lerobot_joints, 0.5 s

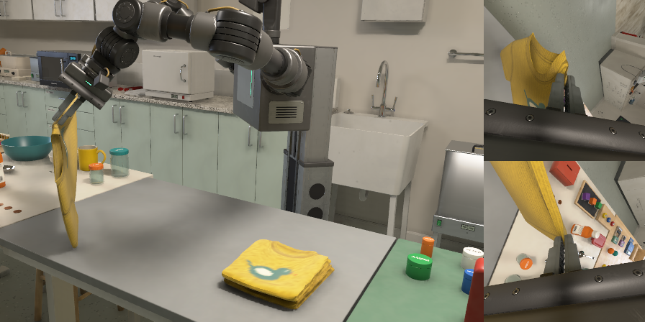R joints 125 -1 -122 83 -58 -1 -94, 683 -35 1130, 63 -1 -77, 77 0 63, 4. L joints 115 52 -103 91 -65 -9 38, 683 412 1129, 64 0 -77, 77 0 64, 4. Torso joints 733. Base. Camera 542 1487 1318, -25 -93 -27, -97 25 3
{"right_j1.pos": 124.9, "right_j2.pos": -1.3, "right_j3.pos": -122.2, "right_j4.pos": 83.2, "right_j5.pos": -58.2, "right_j6.pos": -0.8, "right_j7.pos": -94.3, "right_grip.pos": 4, "left_j1.pos": 114.7, "left_j2.pos": 51.9, "left_j3.pos": -103.2, "left_j4.pos": 90.6, "left_j5.pos": -64.9, "left_j6.pos": -9.5, "left_j7.pos": 37.6, "left_grip.pos": 4, "t1.pos": 732.9, "forward.pos": 0.0, "left.pos": 0.0, "turn_left.pos": 0.0}

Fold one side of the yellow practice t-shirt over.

{"right_j1.pos": 125.0, "right_j2.pos": -1.1, "right_j3.pos": -122.2, "right_j4.pos": 83.4, "right_j5.pos": -57.8, "right_j6.pos": -1.3, "right_j7.pos": -94.7, "right_grip.pos": 5, "left_j1.pos": 115.1, "left_j2.pos": 51.8, "left_j3.pos": -103.7, "left_j4.pos": 90.6, "left_j5.pos": -64.6, "left_j6.pos": -9.4, "left_j7.pos": 37.9, "left_grip.pos": 5, "t1.pos": 732.5, "forward.pos": -0.1, "left.pos": 0.0, "turn_left.pos": 0.0}
